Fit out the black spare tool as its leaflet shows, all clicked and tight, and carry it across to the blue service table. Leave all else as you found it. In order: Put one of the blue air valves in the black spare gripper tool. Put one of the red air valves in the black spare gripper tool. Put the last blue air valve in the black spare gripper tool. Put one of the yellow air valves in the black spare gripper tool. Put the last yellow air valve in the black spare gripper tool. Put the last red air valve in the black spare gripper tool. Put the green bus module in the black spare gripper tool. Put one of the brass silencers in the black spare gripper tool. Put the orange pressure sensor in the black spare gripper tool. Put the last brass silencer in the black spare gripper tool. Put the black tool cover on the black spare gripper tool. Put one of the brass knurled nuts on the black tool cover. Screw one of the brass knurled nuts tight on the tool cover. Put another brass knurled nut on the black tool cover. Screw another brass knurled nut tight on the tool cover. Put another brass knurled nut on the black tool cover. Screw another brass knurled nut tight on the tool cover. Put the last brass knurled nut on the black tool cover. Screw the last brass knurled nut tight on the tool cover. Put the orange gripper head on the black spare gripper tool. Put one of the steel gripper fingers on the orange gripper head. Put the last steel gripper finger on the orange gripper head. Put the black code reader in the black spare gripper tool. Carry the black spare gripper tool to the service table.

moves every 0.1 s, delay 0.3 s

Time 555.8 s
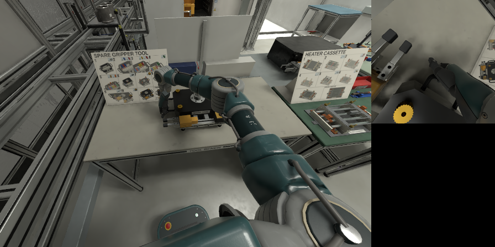C552 R483633379555583505417555491000t565595579i522570599m505573605r487568600l469560586e534565327 E483552

Ri500493490m500492489r500493489l500495491
Ri500494490m501493489r500494489l500501502
Ri500494489m501493488r500494489
Ri500494489m500493488r500495488
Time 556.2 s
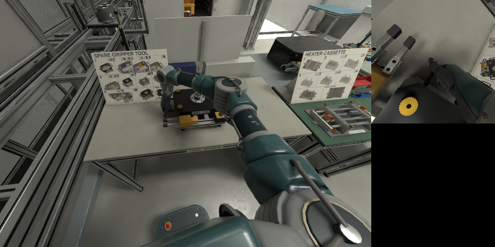C552 R484633379555583505417555491000t565595579i523558587m504560592r488555588l471551575e536565327 E483552

Ri500495489m500494488r500495488
R500498499t499500500i500501500m499500500r500501500l500499499
R501494499t498501500i500500499m500500499r500501500
R503488499t496502500i500500499m500500499r500500499l500499498e501493501
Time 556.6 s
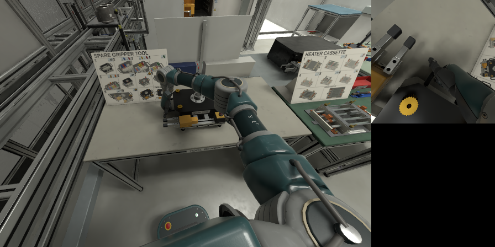C552 R484633379555583505417555491000t565595579i522550573m505551577r488548572l471553578e536565328 E483552

R504481500t495502499i500500498m500500498r500500498l500498498e503489501
R506471500t495502499i500500498m500500497r500500498e507486502
R509461500t495502499i500500498r500500498l500498498e512483503
R512456501501501504500t496502499i500500497m500500496r500500497e515481502
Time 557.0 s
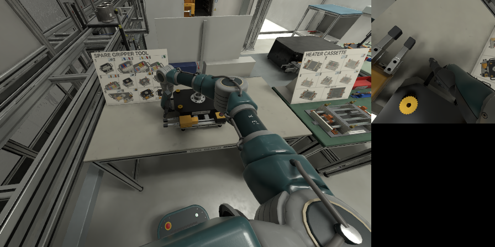C552 R485633378556583504418556490000t562597579i523551571m505550574r488548570l471552578e537565327 E483552

R515454502501501505500i500500497m500500497e520480500
R518454503t498501500i500500497m500500497r500500497
R521454503i500500497m500500497
R524456503502501504500i500500497m500500497r500500497
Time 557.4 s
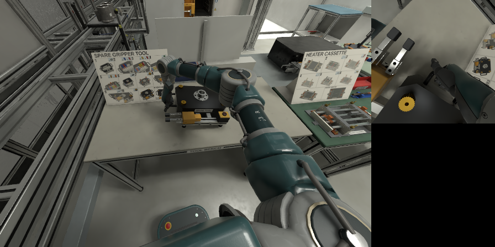C552 R489620379557582504418557489000t556599578i523552569m505550570r488549568l471552577e540559327 E483552

R526457503m500500497
R528459504501501504500i500500497m500500497r500500497
R529460504m500500497
R530461504501501504500i500500497m500500497e520484495
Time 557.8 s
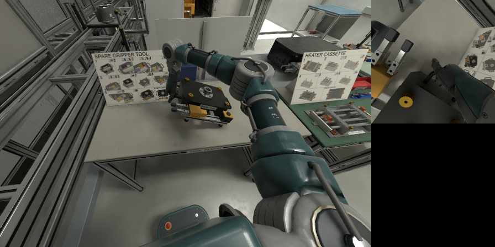C552 R497606380555583504417555490000t555600578i523553567m505550566r488549565l471552577e548553327 E483552

R531463503r500500498e519483495
R533464503m500501497
R533465503501500503500i500500497r500500498l500499498
R533465503m500501497r500500497
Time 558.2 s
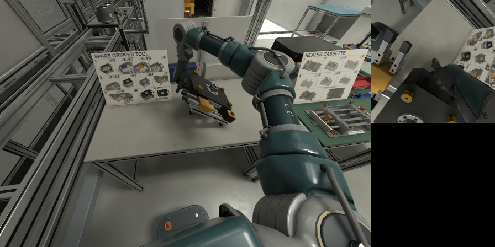C552 R507592382553584504416554490000t555600578i523553566m505550564r488550564l471551576e556546326 E483552

R533466502501500503500
R533461501m500501497l500499499
R534460498501500504500r500500497l500499498
R534461496m500501497
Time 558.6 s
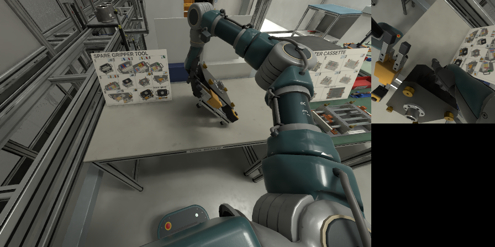C552 R520580383553585504416553490000t555600578i523552565m505550563r488549563l471550575e563541323 E483552

R534465493501499504500l500499498e517488491
R533466492m500501497e516488491
R533469491501499504500l500499498e517490489
R534470490m500501497
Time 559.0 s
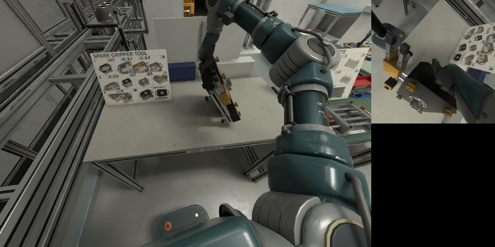C552 R535570383553585503415553490000t555600578i523553565m505549563r488549562l471549575e569537320 E483552

R535472489
R535473490501499505500l500499498
R535475491m500501497
R535475492
